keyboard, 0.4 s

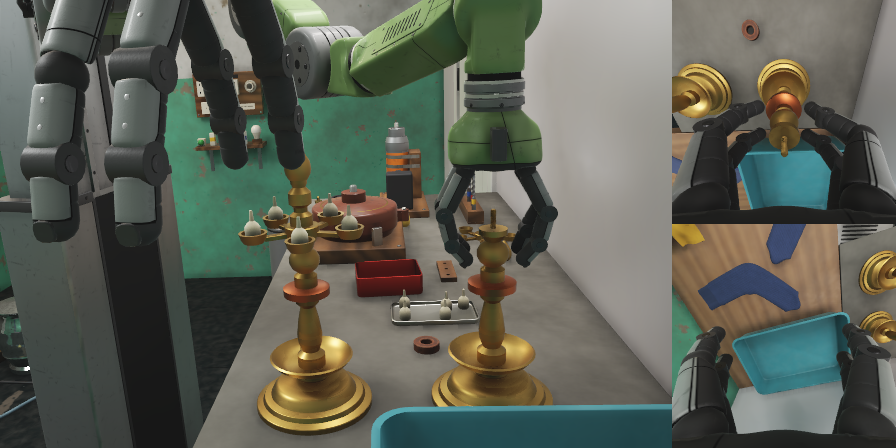R -69 50 288, 0 100 0, 31 0 95, 126, tips 18 -74 147, 18 74 147, -18 74 147, -18 -74 147. L 157 210 622, 0 100 0, 99 0 -13, 44, tips 18 30 146, 18 -30 147, -18 -30 147, -18 30 147. Base. Camera 391, -2 27 96, 100 6 0

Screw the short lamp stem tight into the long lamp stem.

L> d4 s4 q46 x1
